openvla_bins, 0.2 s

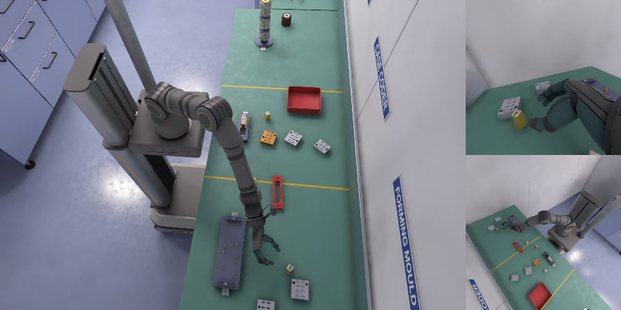R 138 342 1030, 71 67 23, -57 73 -36, 35, tips 12 16 105, 20 63 106, 5 63 105. Base. Camera 1142, -6 -48 -87

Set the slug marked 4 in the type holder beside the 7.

128 128 128 128 128 128 109 128 128 128 128 128 128 128 128 128 128 128 128
